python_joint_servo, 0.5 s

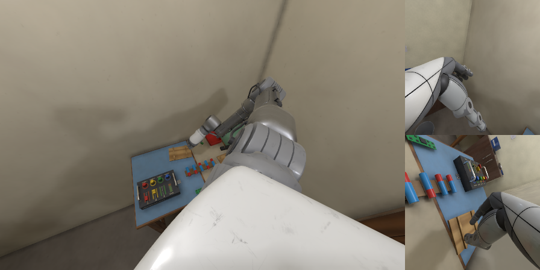R joints 15 82 -74 88 5 24 9, 455 -509 93, 41 -8 -91, 20 98 1, 12, tips 15 30 134, 17 71 135, 7 47 80, -11 44 71. L joints -21 79 95 122 -75 98 -105, 281 417 756, 50 -55 -67, -80 -59 -11, 104, tips 9 10 133, 25 -112 135, 7 -113 135, -11 -113 131. Torso joints 906. Base. Head -58 47. Camera 95 -67 822, 36 -57 -74, -84 -54 0
right.servo_j([0.269, 1.426, -1.286, 1.533, 0.088, 0.423, 0.157])
right.gripper.move(0.012)
right.move_thumb(0.015, 0.030, 0.134)
right.move_index(0.017, 0.071, 0.135)
right.move_middle(0.007, 0.047, 0.080)
right.move_ring(-0.011, 0.044, 0.071)
left.servo_j([-0.364, 1.375, 1.652, 2.125, -1.304, 1.708, -1.838])
left.gripper.move(0.104)
left.move_thumb(0.009, 0.010, 0.133)
left.move_index(0.025, -0.112, 0.135)
left.move_middle(0.007, -0.113, 0.135)
left.move_ring(-0.011, -0.113, 0.131)
torso.move(0.906)
base.move(0.000, 0.000, 0.000)
head.move(-1.004, 0.828)

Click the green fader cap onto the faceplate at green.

right.servo_j([0.234, 1.285, -1.274, 1.034, 0.111, 0.836, -0.055])
right.gripper.move(0.013)
right.move_index(0.016, 0.071, 0.135)
right.move_ring(-0.011, 0.043, 0.071)
left.servo_j([-0.364, 1.375, 1.651, 2.125, -1.305, 1.707, -1.839])
